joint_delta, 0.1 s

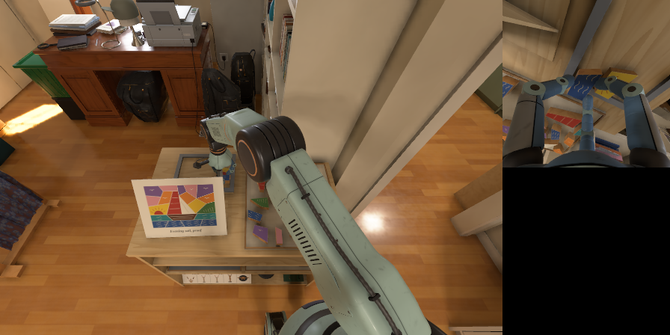R joints -29 64 59 -2 56 32, 551 318 74, -5 -2 -100, 100 -3 -5, 32, tips 0 -29 147, 18 13 145, -16 13 145. Torso joints 314. Base. Camera 43 210 798, 60 -1 -80, -1 -100 0

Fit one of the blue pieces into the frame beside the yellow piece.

R498511490503497488485t500507497i497496499m503495498 B500500500
